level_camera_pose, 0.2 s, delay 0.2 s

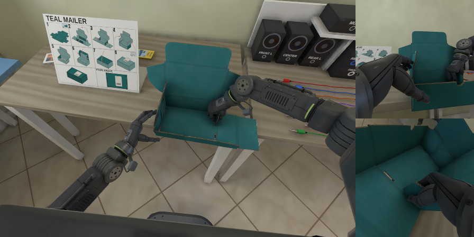R 163 580 396, 14 99 0, -99 14 6, 0, tips 15 33 104, 18 44 105, 3 42 103, -10 39 101, -20 41 91. L -77 508 315, 77 44 47, 9 64 -76, 81, tips 13 9 104, 18 -94 102, 3 -88 105, -10 -88 102, -24 -87 86. Base. Head 5 55. Camera 1397, 0 82 57, 100 0 0
R541645349514599500401514506000t500500500i500500500m500500500r500500500l500500500 L481627329577544547509564424081t500500500i500500500m500500500r500500500l500500500 B500500500 E500500

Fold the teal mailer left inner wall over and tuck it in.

R541647349514599497401515506000t500520491i499489495m500498499r501499500l497500500 L481627329577544547509565425080t500494501i500506502m500503500r500503500l500502501
